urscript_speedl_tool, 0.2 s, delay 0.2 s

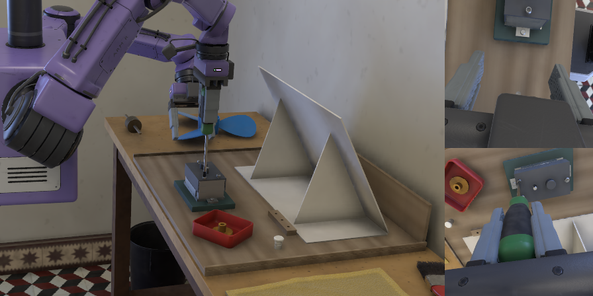R 0 442 1437, 0 100 0, -29 0 96, 30. L -32 548 1613, 14 82 -55, -97 0 -25, 78. Base. Camera 1486, 2 34 94, 100 -7 0

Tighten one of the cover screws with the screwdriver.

speedl(in_tool([-0.001, 0.006, 0.000, 0.01, 0.00, 2.15]), a=5) # right
rq_move(255) # right
speedl(in_tool([0.000, 0.000, 0.000, 0.00, 0.00, 0.00]), a=5) # left
rq_move(44) # left
set_base([0.000, 0.000, 0.00])
